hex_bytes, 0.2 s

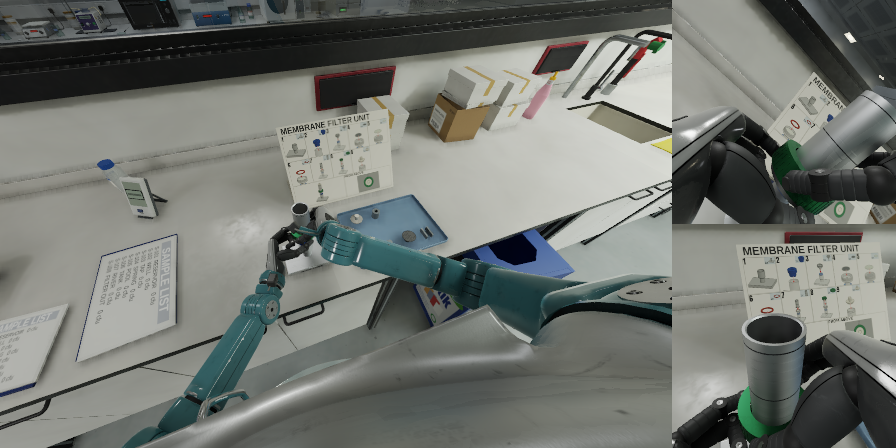R -88 503 381, -61 76 20, 31 0 95, 61, tips 14 7 124, 22 83 125, 5 83 125. L -98 525 377, 75 2 66, 66 0 -75, 33, tips 12 -13 124, 15 -79 125, 6 -44 67. Base. Camera 653, 0 78 62, 100 0 0

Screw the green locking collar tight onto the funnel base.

7E87F78126557FBA12854800800800800800800800800800800800800800800800CEA8008008008008008008007FF7E2800800800
